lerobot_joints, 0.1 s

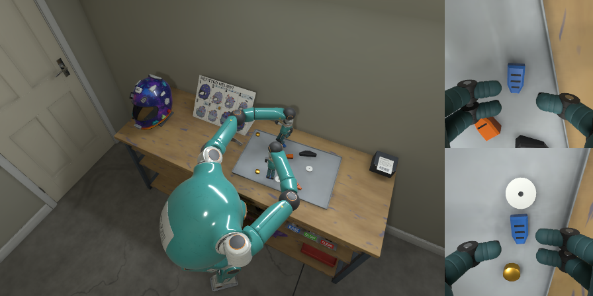R joints 114 1 -71 63 -97 92 27, 422 209 856, 1 0 -100, -53 -85 -1, 34, tips 0 -26 129, 12 24 131, -12 25 131. L joints 88 73 -60 70 -91 89 46, 592 416 857, 0 0 -100, 87 49 0, 34, tips 0 26 130, 12 -25 131, -12 -25 131. Torso joints 404. Base. Camera -24 -567 2211, 13 60 -79, 96 -27 -5
{"right_j1.pos": 114.3, "right_j2.pos": 1.4, "right_j3.pos": -70.6, "right_j4.pos": 63.3, "right_j5.pos": -96.7, "right_j6.pos": 91.6, "right_j7.pos": 27.2, "right_grip.pos": 27, "right_thumb_x.pos": 0.0, "right_thumb_y.pos": -26.4, "right_thumb_z.pos": 129.5, "right_index_x.pos": 11.5, "right_index_y.pos": 24.5, "right_index_z.pos": 131.2, "right_middle_x.pos": -11.5, "right_middle_y.pos": 25.0, "right_middle_z.pos": 130.6, "left_j1.pos": 88.4, "left_j2.pos": 72.9, "left_j3.pos": -59.5, "left_j4.pos": 69.7, "left_j5.pos": -91.2, "left_j6.pos": 89.3, "left_j7.pos": 46.3, "left_grip.pos": 27, "left_thumb_x.pos": 0.0, "left_thumb_y.pos": 26.0, "left_thumb_z.pos": 129.5, "left_index_x.pos": 11.5, "left_index_y.pos": -25.1, "left_index_z.pos": 131.2, "left_middle_x.pos": -11.5, "left_middle_y.pos": -25.2, "left_middle_z.pos": 131.0, "t1.pos": 403.9, "forward.pos": 0.0, "left.pos": 0.0, "turn_left.pos": 0.0}

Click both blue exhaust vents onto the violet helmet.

{"right_j1.pos": 113.5, "right_j2.pos": 1.1, "right_j3.pos": -71.3, "right_j4.pos": 63.0, "right_j5.pos": -97.2, "right_j6.pos": 90.8, "right_j7.pos": 27.0, "right_grip.pos": 27, "right_thumb_x.pos": 0.0, "right_thumb_y.pos": -26.2, "right_thumb_z.pos": 129.4, "right_index_x.pos": 11.5, "right_index_y.pos": 24.6, "right_index_z.pos": 131.1, "right_middle_x.pos": -11.5, "right_middle_y.pos": 24.6, "right_middle_z.pos": 130.5, "left_j1.pos": 86.9, "left_j2.pos": 73.0, "left_j3.pos": -59.6, "left_j4.pos": 70.5, "left_j5.pos": -91.3, "left_j6.pos": 87.9, "left_j7.pos": 46.6, "left_grip.pos": 27, "left_thumb_x.pos": 0.0, "left_thumb_y.pos": 25.7, "left_thumb_z.pos": 129.5, "left_index_x.pos": 11.5, "left_index_y.pos": -25.2, "left_index_z.pos": 131.1, "left_middle_x.pos": -11.5, "left_middle_y.pos": -25.3, "left_middle_z.pos": 130.9, "t1.pos": 403.9, "forward.pos": 0.2, "left.pos": 0.0, "turn_left.pos": 0.0}
